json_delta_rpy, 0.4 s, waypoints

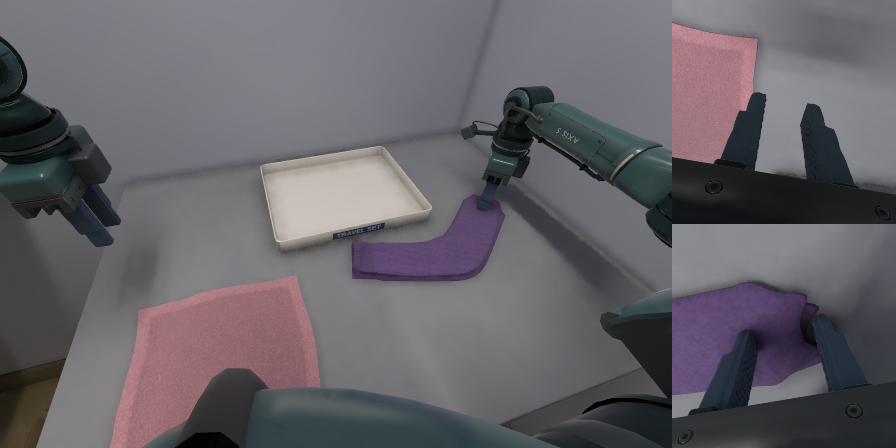R 497 -498 835, -6 5 -100, 66 -75 -8, 44. L 468 193 978, 1 -1 -100, 100 -5 1, 29. Base. Head -17 45. Camera 106 -24 1263, 68 -21 -70, -30 -96 0

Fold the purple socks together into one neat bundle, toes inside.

{"right": {"position": {"x": -2.3, "y": 2.2, "z": -4.0}, "rotation": {"roll": 1.9, "pitch": 2.1, "yaw": 0.0}, "grip": 0.05}, "left": {"position": {"x": 0.5, "y": -0.3, "z": -0.3}, "rotation": {"roll": 0.0, "pitch": 0.1, "yaw": 0.0}}, "base": {"forward": -0.1, "left": 0.0, "turn_left": 0.0}, "head": {"pan": -0.1, "tilt": -0.1}}
